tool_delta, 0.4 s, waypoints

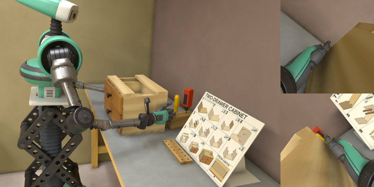R 143 528 1397, 1 14 99, 100 -1 0, 0, tips 64 96 79, 23 79 105, 4 85 111, -13 78 106, -32 69 91. L 34 569 1703, 62 14 -77, -78 0 -63, 0, tips 64 -96 80, 23 -79 105, 5 -84 111, -13 -79 106, -32 -69 91. Base. Camera 646, 2 30 95, 100 -5 0

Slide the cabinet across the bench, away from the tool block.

R500479492499500501500t500500500i500501501m500500500r500492497l500500500 L500521493501500499500t500500500i501500500m500499501r500510496l500500500 B500500500
